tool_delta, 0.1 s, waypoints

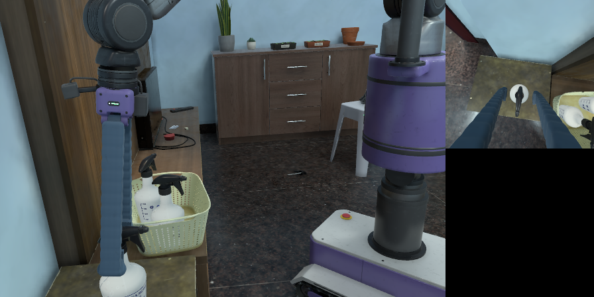R -224 397 605, -14 99 -1, -10 0 99, 100. Camera 565, -2 33 94, 100 5 0

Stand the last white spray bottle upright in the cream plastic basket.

R500500499500500500460
